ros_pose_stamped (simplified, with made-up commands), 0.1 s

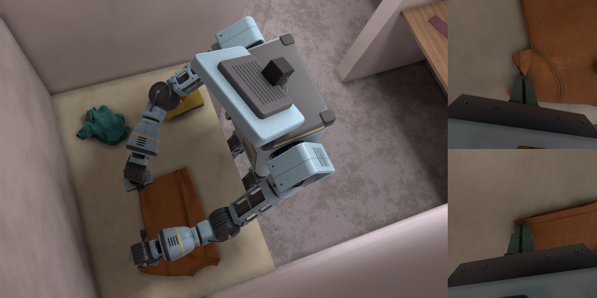R 501 -5 14, 0 2 -100, -100 0 0, 3. L 569 287 15, 0 1 -100, -86 51 0, 3. Base. Camera 500 479 1670, -23 -30 -93, -92 37 11
right_pose: {position: {x: 0.5013, y: -0.0050, z: 0.0142}, orientation: {x: -0.709, y: 0.705, z: 0.006, w: 0.008}}
right_gripper: {position: 0.0035}
left_pose: {position: {x: 0.5695, y: 0.2873, z: 0.0145}, orientation: {x: -0.497, y: 0.868, z: 0.003, w: 0.003}}
left_gripper: {position: 0.0035}
base: {forward: 0.0000, left: 0.0000, turn_left: 0.000}

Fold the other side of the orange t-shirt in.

right_pose: {position: {x: 0.4979, y: -0.0055, z: 0.0112}, orientation: {x: -0.708, y: 0.706, z: 0.005, w: 0.006}}
right_gripper: {position: 0.0011}
left_pose: {position: {x: 0.5653, y: 0.2898, z: 0.0106}, orientation: {x: -0.497, y: 0.868, z: 0.006, w: 0.001}}
left_gripper: {position: 0.0015}
base: {forward: -0.0002, left: -0.0001, turn_left: 0.000}
